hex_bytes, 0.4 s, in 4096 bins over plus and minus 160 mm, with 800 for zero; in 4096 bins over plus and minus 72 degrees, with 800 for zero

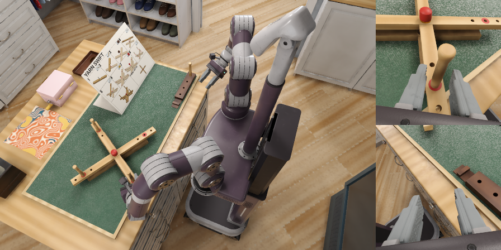R 52 1063 886, -64 58 -49, -61 1 80, 46. L -285 1093 380, -31 59 75, 92 0 38, 34. Base. Camera 1214, -3 86 51, 100 3 0

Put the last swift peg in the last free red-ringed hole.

8037FB8008008008008219EA8104B17CC80282EA26800800800
